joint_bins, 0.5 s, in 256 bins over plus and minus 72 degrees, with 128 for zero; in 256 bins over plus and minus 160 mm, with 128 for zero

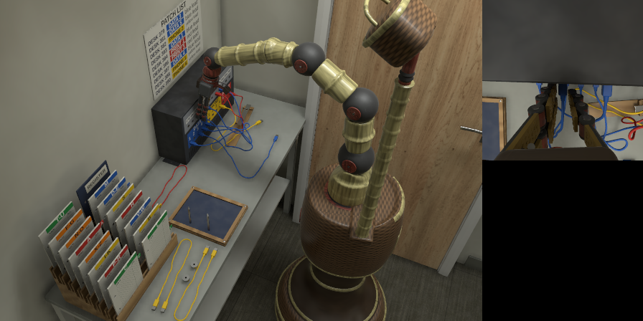R joints 22 6 47 62 9 56 -17, 666 -212 1011, 20 6 -98, -15 -98 -9, 18. Torso joints 167. Camera 166 1292 2308, 15 -69 -71, -98 -22 0

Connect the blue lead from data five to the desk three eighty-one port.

126 122 131 133 124 122 132 36 128
